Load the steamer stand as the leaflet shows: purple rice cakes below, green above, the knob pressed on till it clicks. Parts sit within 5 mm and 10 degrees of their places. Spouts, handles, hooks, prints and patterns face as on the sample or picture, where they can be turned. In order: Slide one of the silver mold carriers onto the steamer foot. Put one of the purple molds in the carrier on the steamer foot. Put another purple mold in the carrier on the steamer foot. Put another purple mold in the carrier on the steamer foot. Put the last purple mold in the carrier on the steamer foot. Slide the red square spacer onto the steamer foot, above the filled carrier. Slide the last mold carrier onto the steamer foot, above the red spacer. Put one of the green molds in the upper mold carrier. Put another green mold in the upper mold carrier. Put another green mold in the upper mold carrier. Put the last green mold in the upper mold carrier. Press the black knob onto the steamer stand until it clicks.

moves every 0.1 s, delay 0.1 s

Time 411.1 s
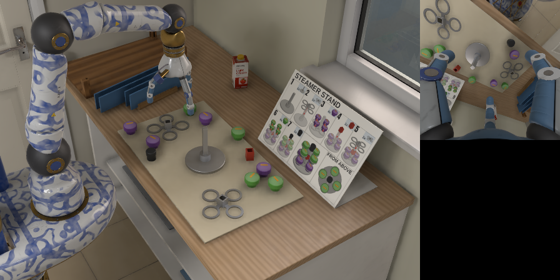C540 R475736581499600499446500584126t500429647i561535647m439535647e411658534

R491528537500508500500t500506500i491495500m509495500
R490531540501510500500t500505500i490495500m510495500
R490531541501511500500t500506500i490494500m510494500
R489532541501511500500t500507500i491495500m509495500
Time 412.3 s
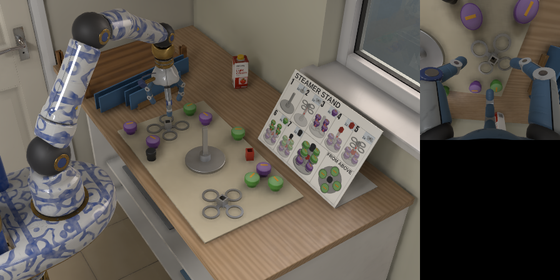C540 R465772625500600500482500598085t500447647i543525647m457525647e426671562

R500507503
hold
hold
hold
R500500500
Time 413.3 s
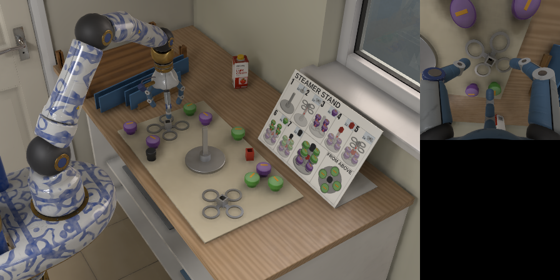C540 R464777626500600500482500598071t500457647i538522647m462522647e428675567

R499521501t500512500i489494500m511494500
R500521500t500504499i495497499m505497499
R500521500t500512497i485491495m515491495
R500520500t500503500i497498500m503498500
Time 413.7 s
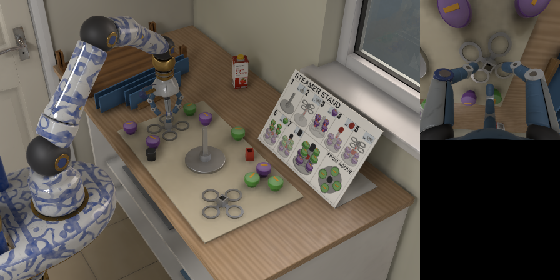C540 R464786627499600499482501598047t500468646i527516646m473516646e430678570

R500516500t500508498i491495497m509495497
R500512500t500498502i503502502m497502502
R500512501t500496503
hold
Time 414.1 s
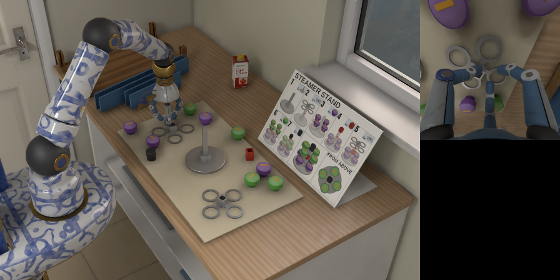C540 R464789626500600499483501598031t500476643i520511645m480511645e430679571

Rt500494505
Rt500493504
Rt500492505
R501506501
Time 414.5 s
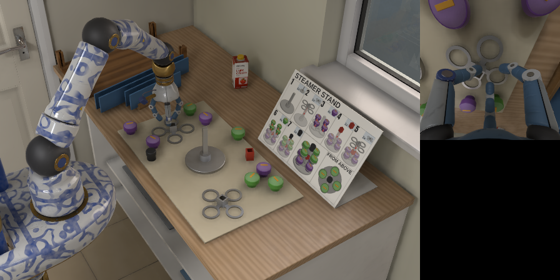C540 R464789627501600498483502598037t500475644i524514646m476514646e430680571

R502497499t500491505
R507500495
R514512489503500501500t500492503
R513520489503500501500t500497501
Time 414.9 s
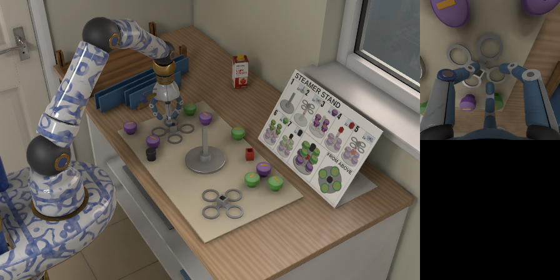C540 R466789626500600499482501598042t500468649i524514646m476514646e432680570

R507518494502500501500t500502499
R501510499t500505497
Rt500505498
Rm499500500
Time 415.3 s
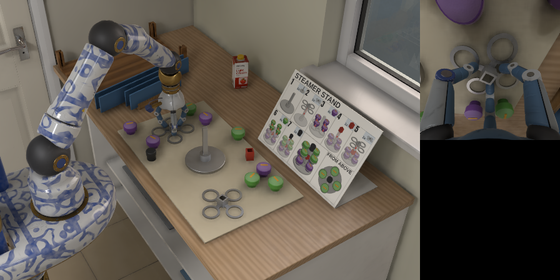C540 R468794623499600500483499598042t500468647i524514646m476514646e434681570

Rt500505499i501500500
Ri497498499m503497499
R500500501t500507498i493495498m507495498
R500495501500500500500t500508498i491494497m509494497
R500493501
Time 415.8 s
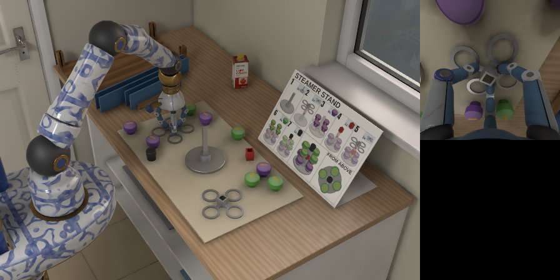C540 R468794623499600500483500598033t500471646i520511645m481511645e434681570

R500494500500500499500t500499501i506504502m494504502
Ri508506502m492506502
Ri508506502m492506502
Rt500500501i501501500m499501500
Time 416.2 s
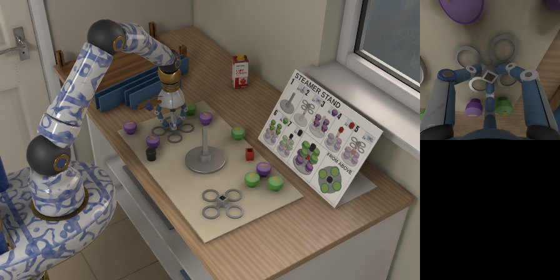C540 R468793623500600500482500598039t500473646i524514647m476514646e433680569

Rt500505500i495498500m504497500
Ri495497500
Rt500506500i495497500m504497500
Ri495497500m504497500
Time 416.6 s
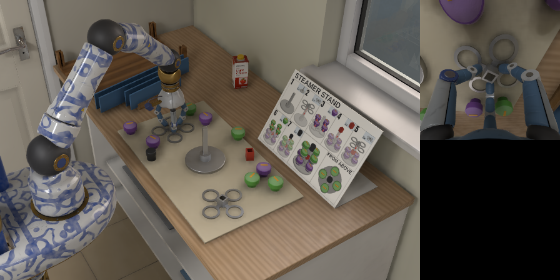C540 R468793623500600500482500598034t500476647i522513647m478513647e433680569

Rt500503499i496497499m504498499
Rt500509496i488493494m512493495
R500495499t500501500i498499500m502499500
R501487498i498499500m501500500
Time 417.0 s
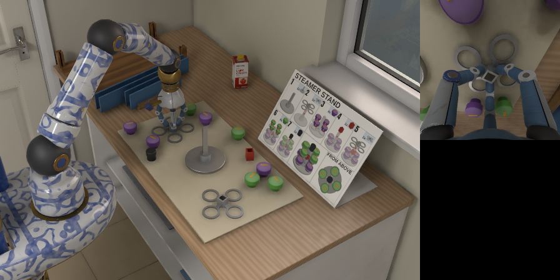C540 R468793623500600500482500598024t500481646i518510646m482510646e433680569

R503474494t500503499i494497498m505498498
R507460489t500506497i490495495m509496496
R512453482500499500500t500499500i500501500m500500501
R516452477499498501500i504502502m497502502
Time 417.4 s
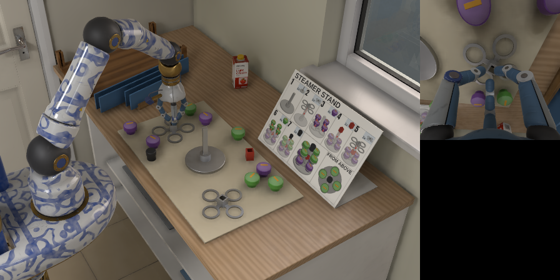C540 R470780620500600500482500598014t500484645i512507644m487508644e430673562

R519455473499498501500
R521457471
R523461467500499500500
R525466464500498500500
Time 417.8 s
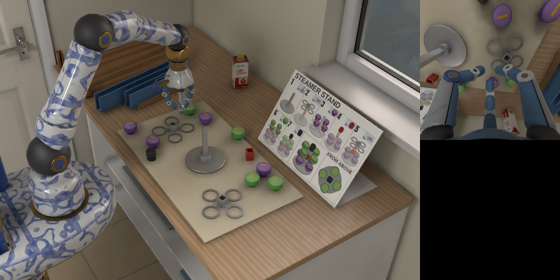C540 R479762609499600500480500598023t500481646i517510647m483510647e428667552

R528475460499498500500
R529485458499498500500
R528495461
R523502467500499500500
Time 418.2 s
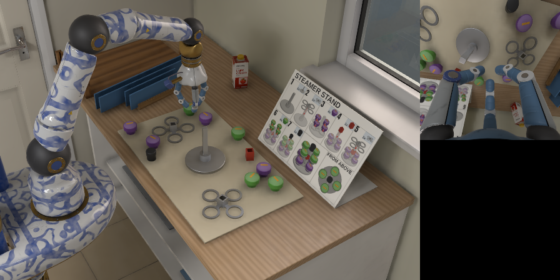C540 R489753594499600500477500597023t500481646i517510647m483510647e428665546

R516506477
R509508487
R503506495
R501503498
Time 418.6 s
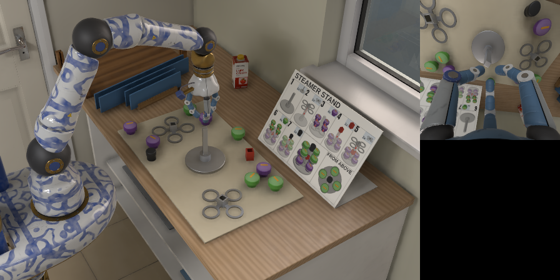C540 R496754584499600500477500597023t500481646i517510647m483510647e431666543

hold
hold
R499500502t500499500i501501500
R496500507t500493500i506503500m494503500
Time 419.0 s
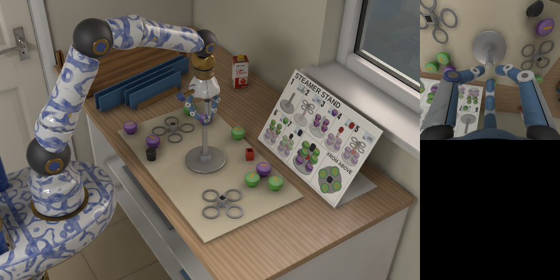C540 R496755583499600500477500597023t500481646i517510647m483510647e431666543

R491502513t500491500i507504500m493504500
R483506524500501500500
R477510533500502500500
R474514539m498501500
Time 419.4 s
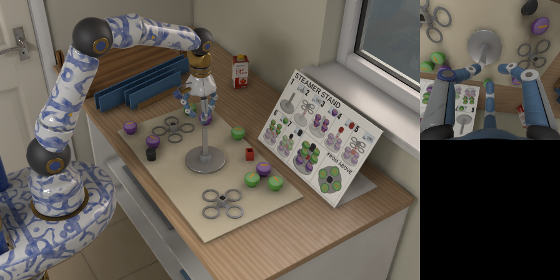C540 R491757590499600500477500597039t500472646i523513647m477513647e430666546

R473516540500502500500i501501500
R472517540500502500500
R473518540500502500500e496508523
R474519539500502500500
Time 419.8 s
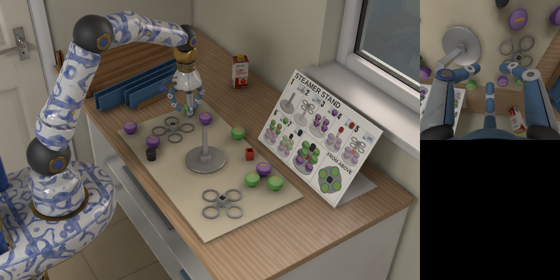C540 R481763605500600499480501598041t500471646i524514647m475514647e429668552

R475519537500502500500
R479518530
R484516522501501500500
R491513514
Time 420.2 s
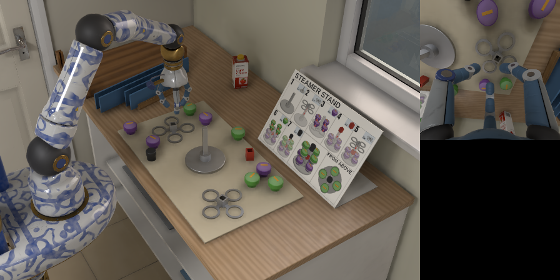C540 R470772621500600498483502598041t500471646i525514647m475514647e428673563

R496510507
R499505502
hold
hold
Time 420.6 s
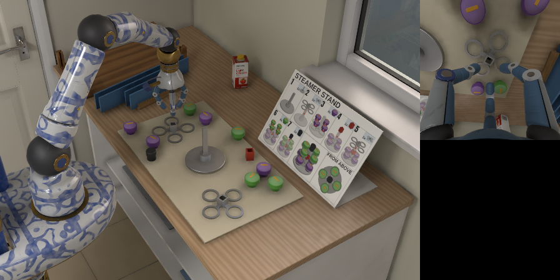C540 R469775624500600499483501599041t500471646i525514647m475514647e428674564

R500505500
R500511499
R501517499
R501520499
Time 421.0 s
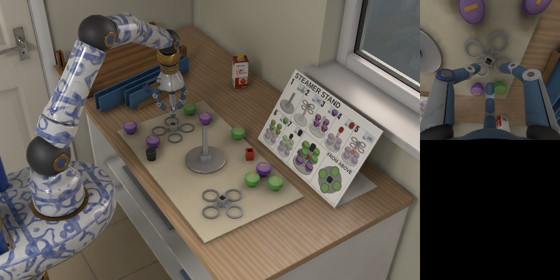C540 R468777624500600499483501599041t500471646i525514647m475514647e429675565

R501522500
R500522500501500499500
R500520500
R500518499
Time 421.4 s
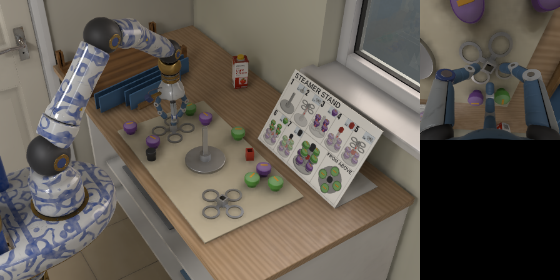C540 R469787624500600500483500599041t500471646i525514647m475514647e432678568

R500514499
R500509500
hold
R500501500
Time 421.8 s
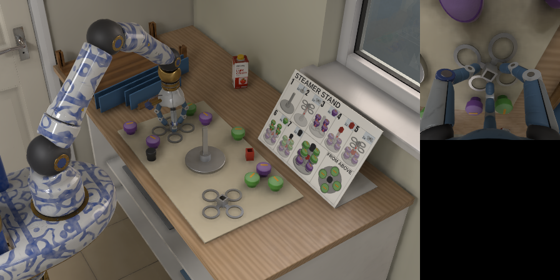C540 R469792624500600500483500599041t500471646i525514647m475514647e433680569

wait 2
Rt500504500i495497500m504497500
hold
Rt500504500m505498500
Rt500504500i496497500m505498500
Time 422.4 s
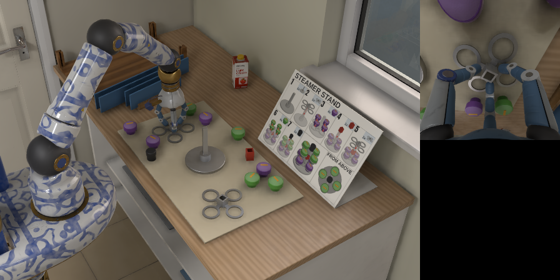C540 R469793624500600500483500599033t500475646i521512647m478512647e433680570

Rt500504500i497498500m504498500
Rt500501500i497498499m503498499
Rt500506497i490495495m509495495
Rt500508496i487493493m512493493
R500496499m511494494
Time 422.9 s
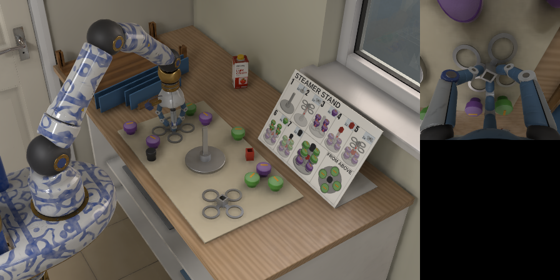C540 R469793624500600500483500599025t500479645i518510646m483509646e433680570

R501487499t500508497i487493494m512494494
R503474495t500509496i485492492m514493493
R507461489m515493493
R511453482t500510495i484492491m516493492
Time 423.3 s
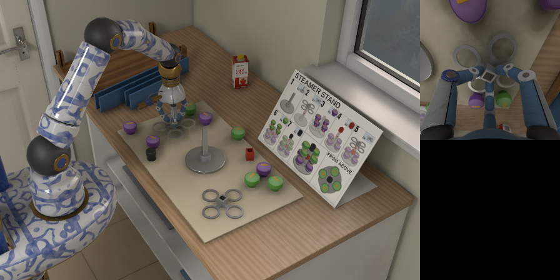C540 R470783622500600500483500599024t500480645i518509646m483509645e431676565

R515451477500499500500t500512494i482491490m518492490
R518453473499498501500t500513494i479490489m520491489
R521455471499498501500t500514493i478489487m521489487
R523459467500498500500t500515493i477489487
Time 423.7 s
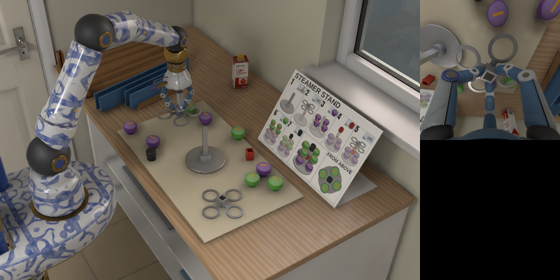C540 R477764611500600500481500598023t500480645i518509645m483509645e428669555

R525465463500498500500
R527474460499498500500m522490487
R529484458499498500500
R527494460
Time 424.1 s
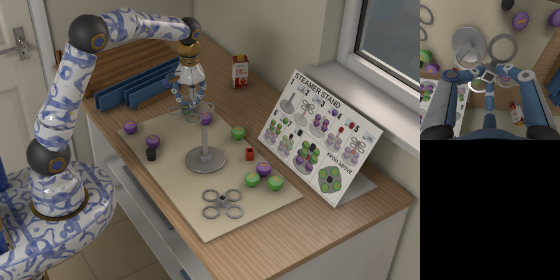C540 R488753595500600500478500598023t500481645i517509645m483509645e428665546

R523501466
R516505476t500514493i478490487m521490488
R509507487
R504506494
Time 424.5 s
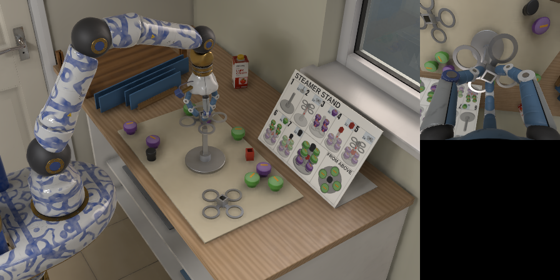C540 R496754584500600500478500598023t500481645i517509645m483509645e430665543

hold
hold
R499499499500499500500
hold
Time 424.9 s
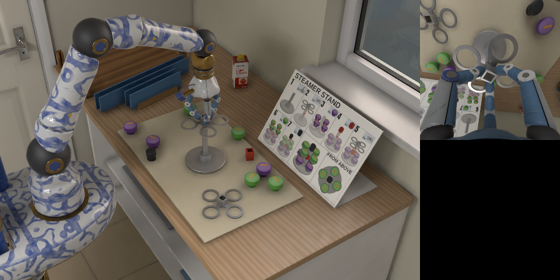C540 R496755584500600500478500597023t500481645i517509645m483509645e431666543

R500499500
R500502500
R500508500m522491488
R499511499499499500500
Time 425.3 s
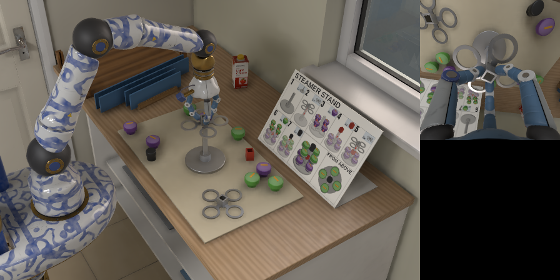C540 R496756583500600500477500597023t500481645i517509645m483509645e431666543

R500511500
R499509500
R500509500
R500514500
